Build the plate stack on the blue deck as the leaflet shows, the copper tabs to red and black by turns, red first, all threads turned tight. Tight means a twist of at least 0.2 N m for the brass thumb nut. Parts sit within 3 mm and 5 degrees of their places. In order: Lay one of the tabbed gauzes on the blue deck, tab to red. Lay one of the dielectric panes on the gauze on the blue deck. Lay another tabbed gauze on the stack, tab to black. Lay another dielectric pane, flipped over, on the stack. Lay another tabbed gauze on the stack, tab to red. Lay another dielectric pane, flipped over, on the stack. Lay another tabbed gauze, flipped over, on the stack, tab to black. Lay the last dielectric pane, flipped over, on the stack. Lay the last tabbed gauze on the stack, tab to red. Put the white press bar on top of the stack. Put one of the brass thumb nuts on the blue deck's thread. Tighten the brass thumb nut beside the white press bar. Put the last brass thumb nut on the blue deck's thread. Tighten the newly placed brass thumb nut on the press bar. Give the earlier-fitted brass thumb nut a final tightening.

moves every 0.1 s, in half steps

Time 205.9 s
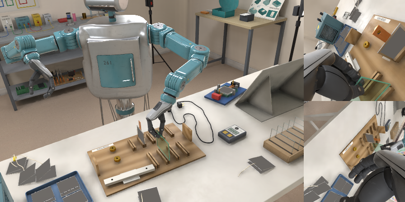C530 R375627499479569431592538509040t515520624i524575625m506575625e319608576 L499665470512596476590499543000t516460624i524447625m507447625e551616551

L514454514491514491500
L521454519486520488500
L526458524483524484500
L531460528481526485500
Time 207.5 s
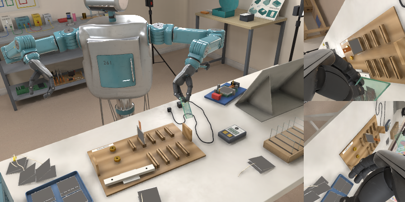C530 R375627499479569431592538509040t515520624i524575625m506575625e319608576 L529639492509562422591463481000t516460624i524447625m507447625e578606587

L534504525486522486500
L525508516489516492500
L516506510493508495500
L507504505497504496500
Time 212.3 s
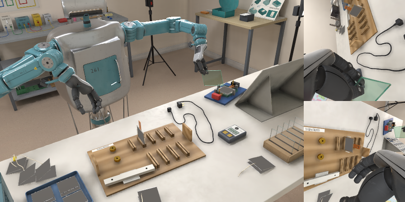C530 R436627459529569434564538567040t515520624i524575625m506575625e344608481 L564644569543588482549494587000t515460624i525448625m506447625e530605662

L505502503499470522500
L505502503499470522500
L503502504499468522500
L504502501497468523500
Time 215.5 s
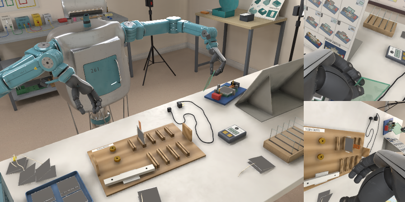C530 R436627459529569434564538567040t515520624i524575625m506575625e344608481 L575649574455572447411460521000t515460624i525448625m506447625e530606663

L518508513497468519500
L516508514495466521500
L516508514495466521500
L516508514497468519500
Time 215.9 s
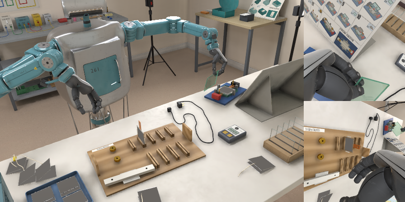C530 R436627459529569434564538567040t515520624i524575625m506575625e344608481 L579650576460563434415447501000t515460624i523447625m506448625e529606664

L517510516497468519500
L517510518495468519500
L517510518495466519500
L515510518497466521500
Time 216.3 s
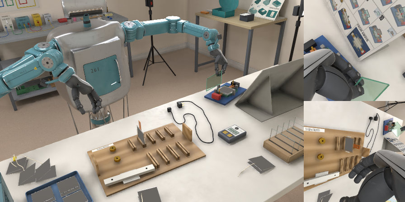C530 R436627459529569434564538567040t515520624i524575625m506575625e344608481 L583652579469556423426435483000t515460624i523447625m506448625e529606665

L515512520497466521500
L516512522497468519500
L515512520496470517500
L510506513498480510500
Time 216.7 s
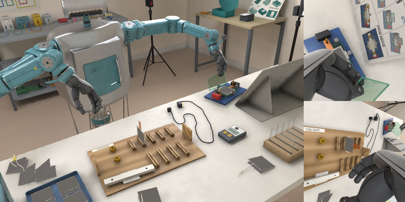C530 R436627459529569434564538567040t515520624i524575625m506575625e344608481 L587654583481550416441425469000t515460624i523447625m506448625e528606666

hold
L500500500
hold
L500502502500498502500
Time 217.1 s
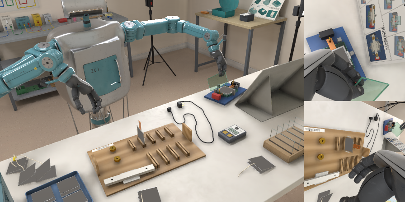C530 R436627459529569434564538567040t515520624i524575625m506575625e344608481 L588655584483550415444424467000t515460624i523447625m506448625e528606666

L505506509497486509500
L511510519496474515500
L514514526497468519500
L514514528497466519500
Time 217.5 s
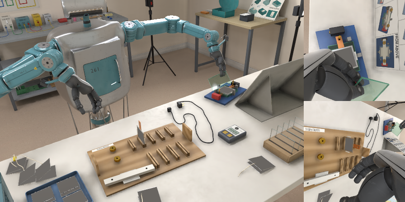C530 R436627459529569434564538567040t515520624i524575625m506575625e344608481 L591657588494547412460418459000t515460624i523447625m506448625e528606667

L514514528496466517500
L512516528496466517500
L512516528497466519500
L512516528497464519500
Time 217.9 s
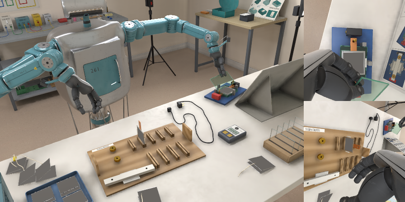C530 R436627459529569434564538567040t515520624i524575625m506575625e344608481 L594660594511545411482413454000t515460624i523447625m506448625e527606668

L511516531496464517500
L509516533496466517500
L509516533496466517500
L509518533496466517500
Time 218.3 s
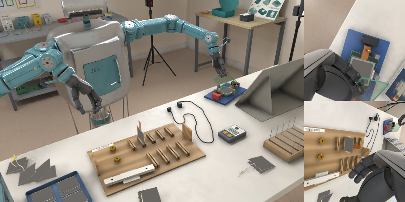C530 R436627459529569434564538567040t515520624i524575625m506575625e344608481 L597664601528545415506411454000t515460624i523447625m506448625e526605670

L507516531496470515500t501484494
L506514527498474512500
L505510517499480508500
L502506510499488506500
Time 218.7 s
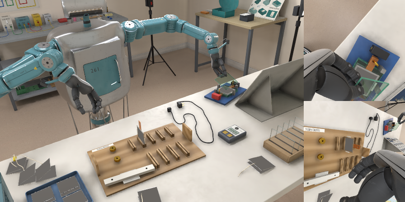C530 R436627459529569434564538567040t515520624i524575625m506575625e344608481 L599667606539547421521412458000t515460624i523447625m506447625e525605671

hold
L500500502
hold
L500500500500500500500
hold
L500504500
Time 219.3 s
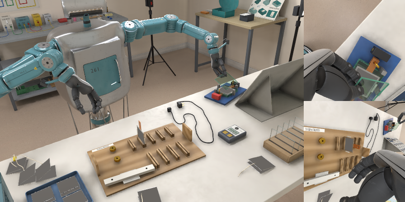C530 R436627459529569434564538567040t515520624i524575625m506575625e344608481 L599667607539547421522412459000t515460624i523447625m506448625e525605671

L498510502500498498500
L499516504502496498500
L499522506
L499526504502498500500
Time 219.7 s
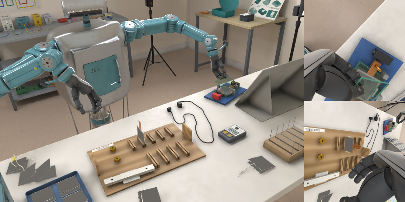C530 R436627459529569434564538567040t515520624i524575625m506575625e344608481 L599671608541547422522412458000t515460624i523447625m506447625e525606671

L498526502
L500522500502498502500
L500522500504500501500
L500522500507500503500
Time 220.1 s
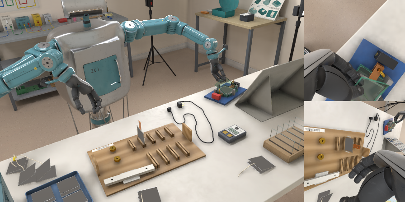C530 R436627459529569434564538567040t515520624i524575625m506575625e344608481 L599676608541549424523413456000t515460624i523447625m506448625e526607669

L500520500509500505500
L500518498513500506500
L502516498513500506500
L502514498509500507500
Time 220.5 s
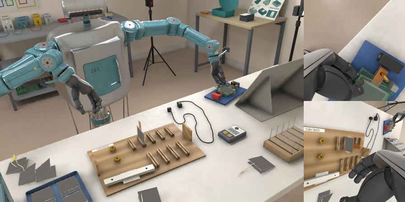C530 R436627459529569434564538567040t515520624i524575625m506575625e344608481 L599680608539557427526418450000t515460624i523446625m506448625e528609666

L502510500507500505500t500489496i499507498m500507497
L501504496509500505500t500496499i500502499m500502499
L503500493513500506500t500501500i500500499m500500499e511500478
L505498491520500511500t500502500i499499499m499499499
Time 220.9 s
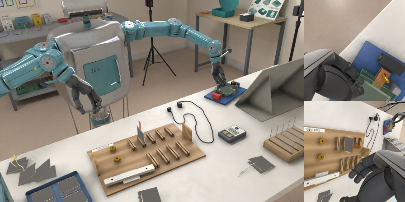C530 R436627459529569434564538567040t515520624i524575625m506575625e344608481 L599681607536565433530424443001t515461624i524445625m506445626e530610662

L506496489529500516500t500502500i499499500m499499499
L506498489531500517500t500502500i499498500m500499499
L505496491528498514500t500506500i500494500m500494500
L499498496520500511500t500507501i500494500m500493500
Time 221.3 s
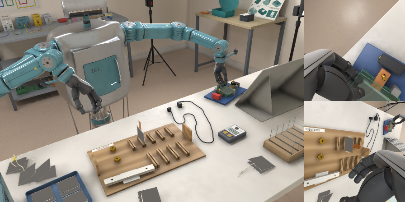C530 R436627459529569434564538567040t515520624i524575625m506575625e344608481 L600681606528580448538441429009t515465624i523440625m506441625e535612650

L497498505511500506500t500507500m500494500
L494498513t500502500i501499500m500498500
L490496516t500502500i501498500m500498500
L490488516497500496500t500502500m500497500
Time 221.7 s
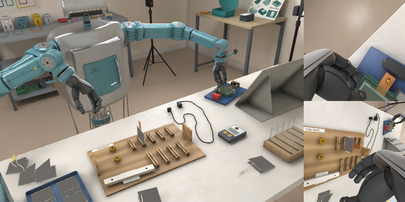C530 R436627459529569434564538567040t515520624i524575625m506575625e344608481 L598680609527582450539443427018t515470624i524436626m506437625e535612649

L492476513493500495500
L494466513487500494500
L494458513480500491500
L494454513474500486500
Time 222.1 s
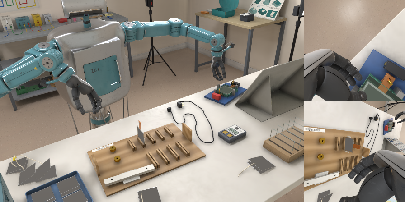C530 R436627459529569434564538567040t515520624i524575625m506575625e344608481 L597672611532574441535433434021t515471624i524435626m506434625e532609659

L492452513471500484500
L494462511476500488500
L495474507485500492500
L498486502
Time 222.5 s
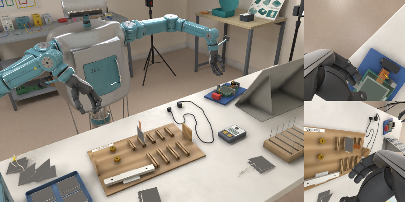C530 R436627459529569434564538567040t515520624i524575625m506575625e344608481 L596665613538562431529422445021t515471624i524435626m506434625e526605670

hold
L500500500498500500500
hold
hold
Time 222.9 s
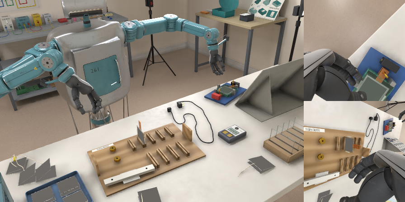C530 R436627459529569434564538567040t515520624i524575625m506575625e344608481 L596664613538561431529421446021t515471624i524435626m506434625e525604671

hold
hold
L502500502
L502502502
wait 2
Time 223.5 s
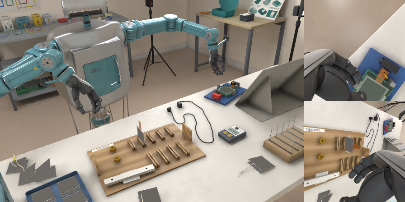C530 R436627459529569434564538567040t515520624i524575625m506575625e344608481 L596665613538561431529421446021t515471624i524435626m506434625e526604671

hold
L498498498502504498500
L495496495502510498500
L488494490503518495500
L483492484503526495500
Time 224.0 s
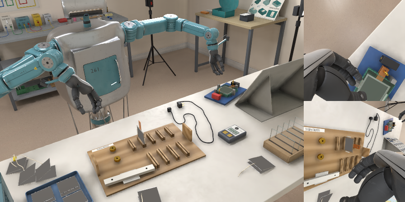C530 R436627459529569434564538567040t515520624i524575625m506575625e344608481 L595664612534562429523421443021t515471624i524435626m506434625e525604671

L479490479505532493500
L476488475507536491500
L476490475507536491500
L474492474505536493500
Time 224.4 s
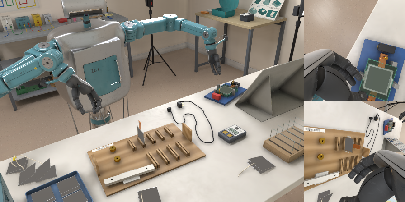C530 R436627459529569434564538567040t515520624i524575625m506575625e344608481 L590662607521563425506423436021t515471624i524435626m506434625e525604672

L474494474505538493500
L474494474507538491500
L474494474505538491500
L473494472505538493500
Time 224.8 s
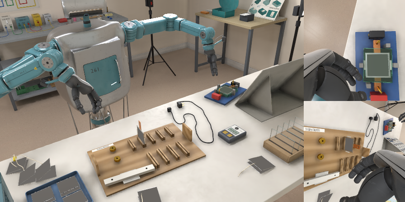C530 R436627459529569434564538567040t515520624i524575625m506575625e344608481 L583661602504566425483426434021t515471624i524435626m506434625e525604671

L475494471505538493500
L475496471505538491500
L473496472505538491500
L471496472503538491500
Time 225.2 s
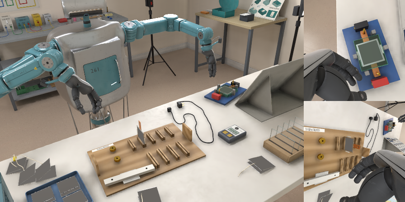C530 R436627459529569434564538567040t515520624i524575625m506575625e344608481 L577660596487569429461430440021t515471624i524435626m506434625e526604670

L473496472503538491500
L473496472503538491500
L473496470503538491500
L473498472503536491500
